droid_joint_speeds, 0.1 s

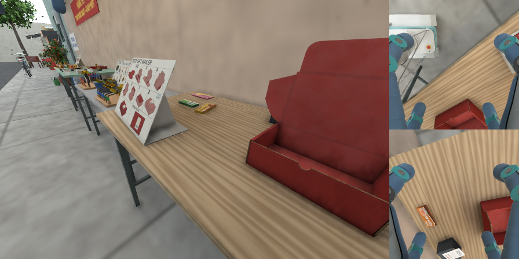R joints 82 125 -75 90 -70 101 95, 245 -661 1138, 1 1 -100, 34 94 1, 111, tips 0 -62 123, 62 0 123, 0 62 123, -62 0 123. L joints 110 72 -84 111 -63 90 106, 402 234 1129, 2 -1 -100, 71 71 0, 113, tips 0 63 123, 63 0 123, 0 -63 123, -64 0 123. Torso joints 445. Base. Head -2 28. Camera 166 -4 1066, 88 -3 -47, -3 -100 0

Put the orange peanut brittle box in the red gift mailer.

[0.00, 0.04, -0.01, 0.01, 0.01, -0.01, -0.03, 0.12, 0.000, 0.000, 0.000, 0.000, 0.000, 0.000, 0.000, 0.000, 0.000, 0.000, 0.000, 0.000, 0.02, 0.02, 0.01, 0.05, 0.01, 0.00, 0.04, 0.10, 0.000, 0.000, 0.000, 0.000, 0.000, 0.000, 0.000, 0.000, 0.000, 0.000, 0.000, 0.000, 0.000, 0.163, -0.024, 0.66, 0.00, 0.00]
